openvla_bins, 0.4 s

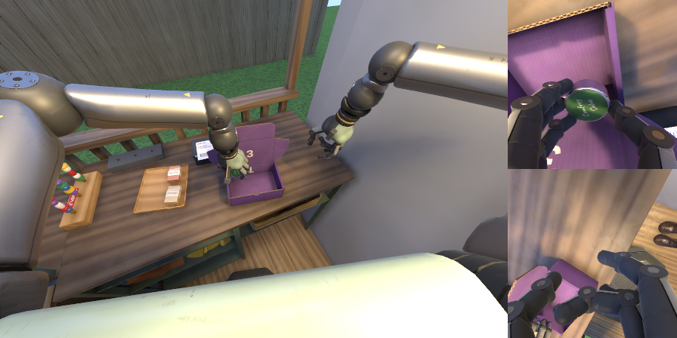R 245 -72 620, -13 49 86, 72 64 -26, 6, tips 0 -45 145, 23 15 147, 0 -21 98, -23 14 147. L -75 6 663, 3 41 91, -99 -10 7, 46, tips 0 27 148, 23 -31 153, 0 -37 149, -23 -26 150. Base. Head -7 53. Camera 656, 0 -60 -80

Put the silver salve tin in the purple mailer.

128 128 128 128 128 128 12 128 128 128 128 128 128 128 128 128 128 128 128 175 126 151 128 93 81 64 128 128 128 128 128 128 128 128 128 128 128 128 128 128 128 128 128
